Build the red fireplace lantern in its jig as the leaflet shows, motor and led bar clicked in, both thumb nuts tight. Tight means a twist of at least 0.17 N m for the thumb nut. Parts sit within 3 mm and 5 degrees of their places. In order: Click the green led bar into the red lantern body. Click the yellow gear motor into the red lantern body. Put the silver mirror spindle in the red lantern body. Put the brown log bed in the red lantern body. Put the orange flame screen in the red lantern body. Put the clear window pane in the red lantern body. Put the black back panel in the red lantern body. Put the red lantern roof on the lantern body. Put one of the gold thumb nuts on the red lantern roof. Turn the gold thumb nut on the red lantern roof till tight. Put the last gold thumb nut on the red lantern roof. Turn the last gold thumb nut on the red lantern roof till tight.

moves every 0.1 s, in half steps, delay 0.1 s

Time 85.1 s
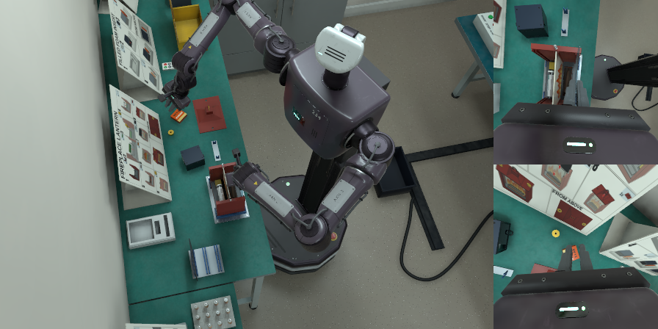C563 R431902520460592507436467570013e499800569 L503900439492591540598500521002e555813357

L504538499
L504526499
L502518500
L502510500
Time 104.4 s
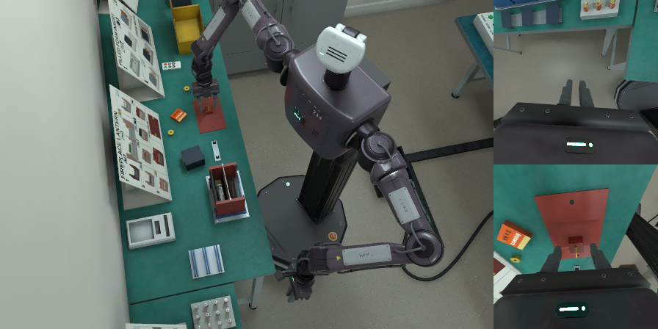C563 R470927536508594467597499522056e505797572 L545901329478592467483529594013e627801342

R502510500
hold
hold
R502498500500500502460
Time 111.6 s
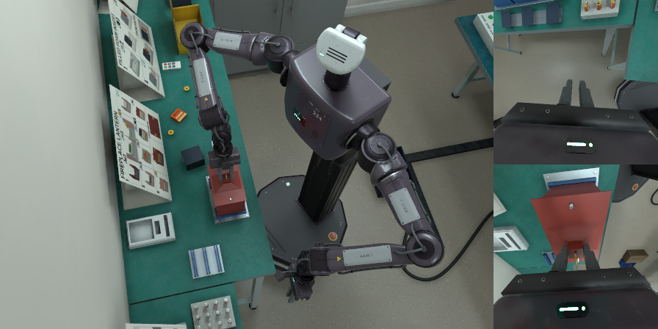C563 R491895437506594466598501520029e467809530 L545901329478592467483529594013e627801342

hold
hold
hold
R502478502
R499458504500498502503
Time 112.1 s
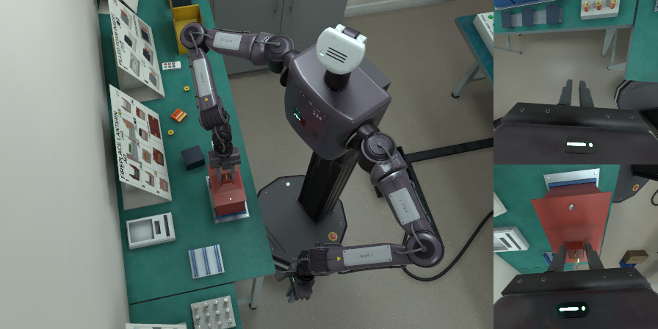C563 R491895437506594467598501520038e467809529 L545901329478592467483529594013e627801342

R491446518505494515500e495468495
R482444534511490528500
R470474560515488536500
R461510585515488536496
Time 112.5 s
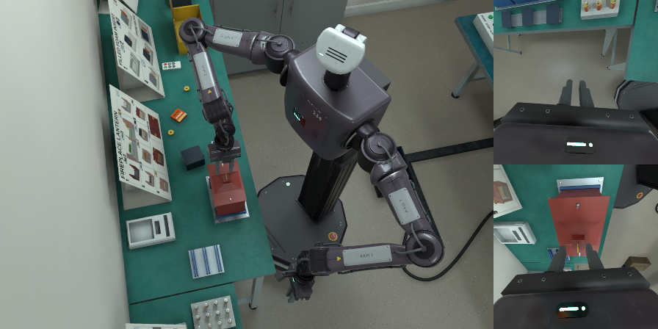C563 R489884441496595470596511525041e466803529 L545901329478592467483529594013e627801342

R456532593514488532500
R458540593515488528500
R457544589514486522505
R454542584513486518500
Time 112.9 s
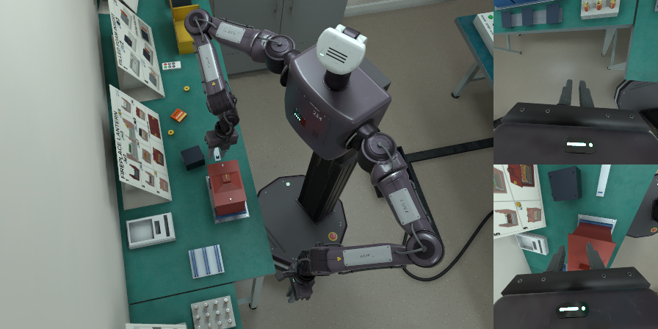C563 R480890460475595480588531536037e471803541 L545901329478592467483529594013e627801342

R448542583515486514500
R445542577514484510500
R440540572514484508500
R435538569514486508500
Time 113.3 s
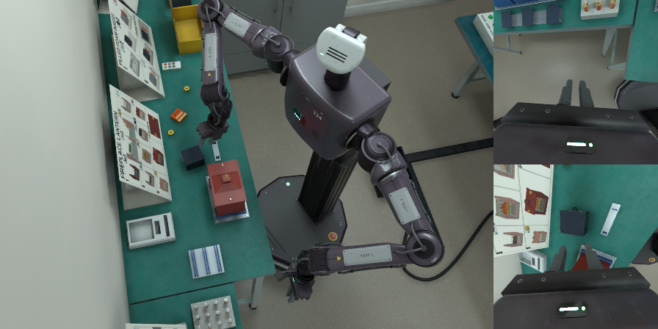C563 R468900478467594487580535549036e483802556 L545901329478592467483529594013e627801342

R431538566513486504500
R430538562512484500500
R429536558511484496500
R429536556511486492500
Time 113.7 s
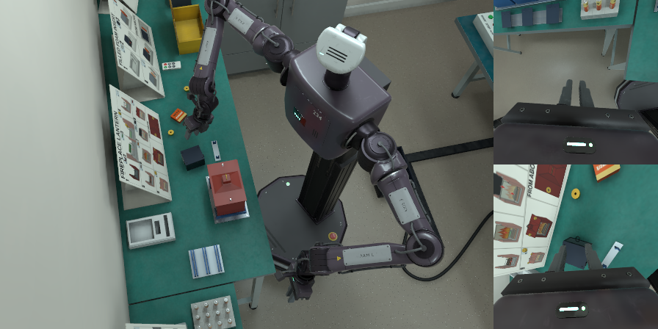C563 R453909492466594493572531562036e487801561 L545901329478592467483529594013e627801342

R429538554510486486500
R432540551508486478500
R440544548507486472500e455512453
R453548541507484470500
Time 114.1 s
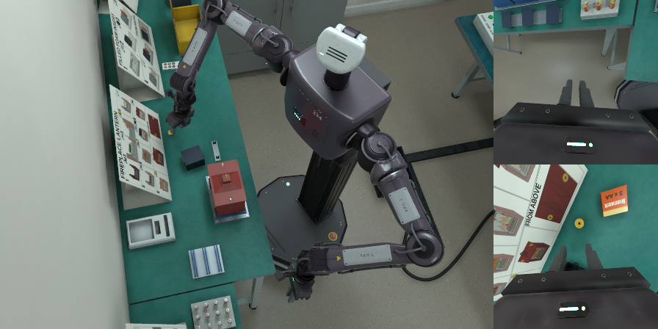C563 R436918504478597497568518571036e483803557 L545901329478592467483529594013e627801342

R470540526505486475500
R494532513504490479500
R501514506502496487500
hold
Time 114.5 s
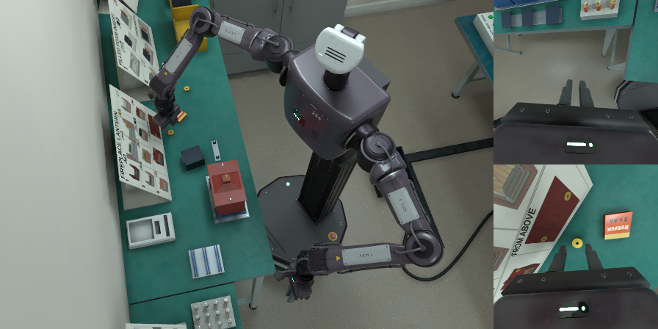C563 R429927510498600499562502579036e474807545 L545901329478592467483529594013e627801342

hold
hold
hold
hold
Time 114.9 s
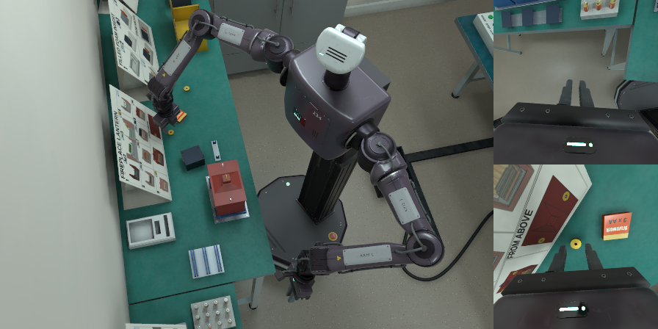C563 R430928511500600499562500579036e474807544 L545901329478592467483529594013e627801342

hold
R502498500
R504498499
hold
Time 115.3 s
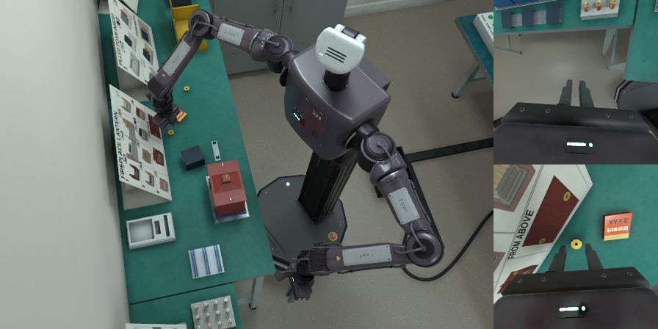C563 R429928511500600499562500579036e474807544 L545901329478592467483529594013e627801342

R502498500
hold
hold
R504516501
R506534501
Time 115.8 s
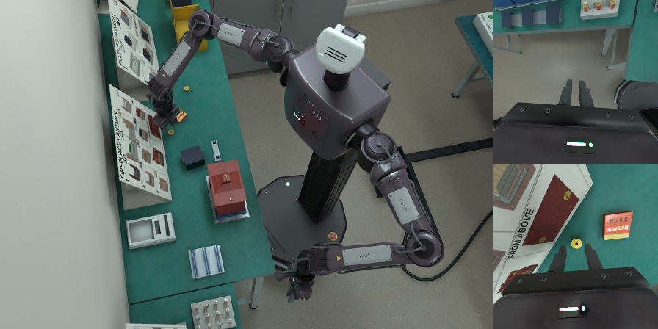C563 R429928510500600499562500579036e474807544 L545901329478592467483529594013e627801342

R504538501
R502532500
R502518500
hold
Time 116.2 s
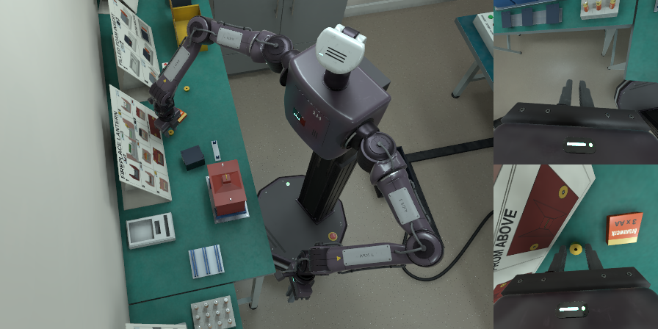C563 R430936510500600499562500579036e472811540 L545901329478592467483529594013e627801342

hold
R502498502502500502464
R502498502
hold
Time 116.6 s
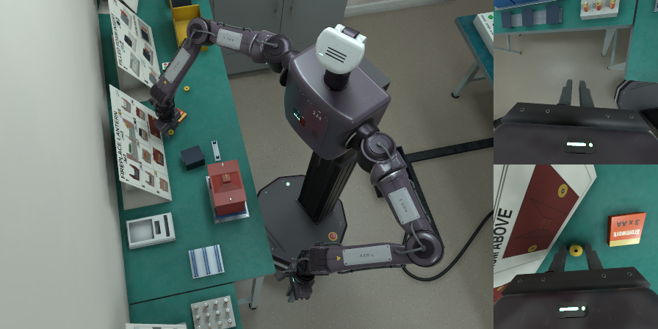C563 R430936510500600500562500579036e472811540 L545901329478592467483529594013e627801342

hold
hold
hold
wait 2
R502484500500494502500
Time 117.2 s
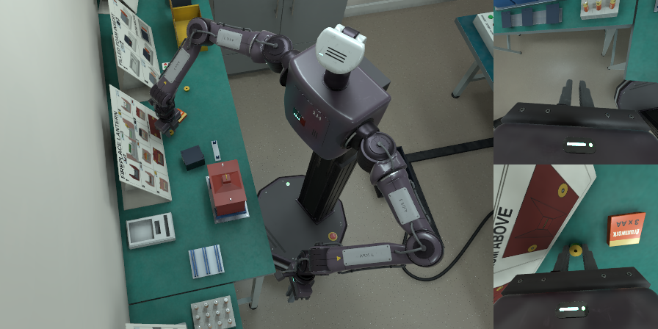C563 R430936510500600500562500579024e472811540 L545901329478592467483529594013e627801342

R504472497501488506500
R508470490501474516500
R519470480503458526500
R534462465505450530500
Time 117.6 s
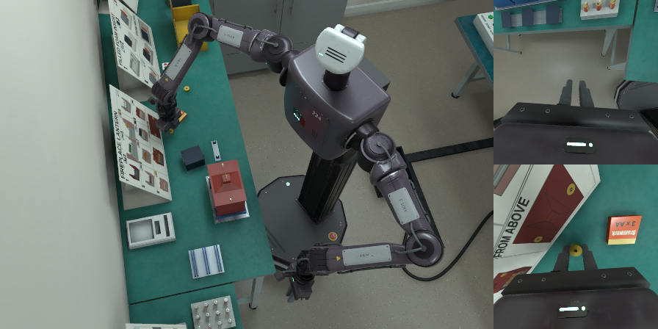C563 R430932509494600501552503585024e474808544 L545901329478592467483529594013e627801342

R548456451507448529500
R553456445509446525500
R553458447510446521500
R554462449511444514500
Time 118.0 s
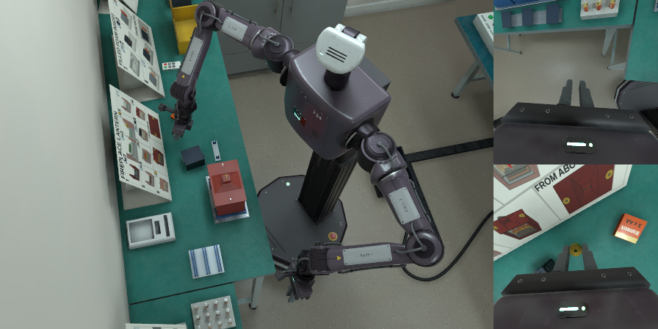C563 R440923499472596499514505599024e479804552 L545901329478592467483529594013e627801342

R554462449512442508500
R554462449513440504500
R556462449514440501500
R556462451514440499500e485494484
